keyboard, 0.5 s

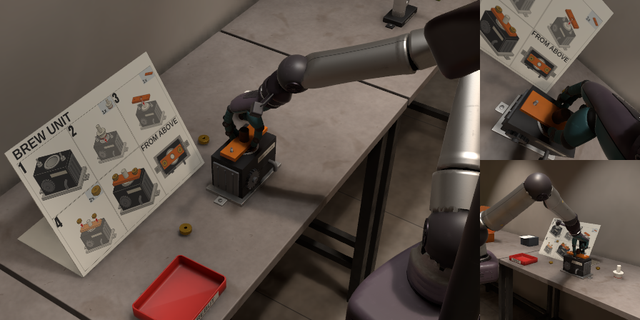R 5 1044 1264, 0 100 0, -83 0 56, 37, tips 15 21 124, 24 73 125, 6 73 125, -10 41 65, -21 39 59. Base. Camera 1167, 0 66 75, 100 0 0

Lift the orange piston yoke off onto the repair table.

> d2 r56 w4 x17 thumb 0 11 -3 index -1 -9 -2 middle 0 -8 -2 ring 0 0 -4 little 1 0 -3
